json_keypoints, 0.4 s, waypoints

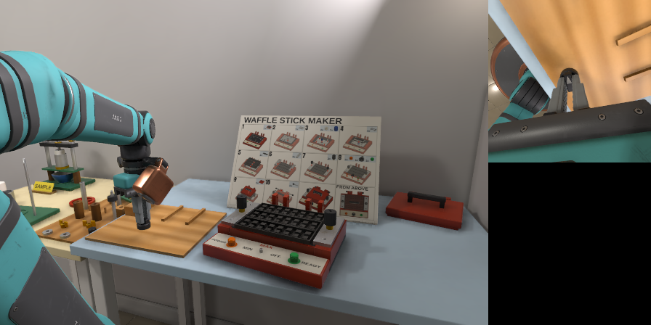R 317 50 57, 0 0 -100, 92 -40 0, 10. Camera -349 -310 368, 96 14 -24, 14 -99 -2
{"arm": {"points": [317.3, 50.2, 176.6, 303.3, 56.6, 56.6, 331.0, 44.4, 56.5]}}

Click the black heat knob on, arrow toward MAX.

{"arm": {"points": [287.1, -56.7, 204.8, 281.4, -49.1, 84.7, 292.8, -65.6, 84.8]}}
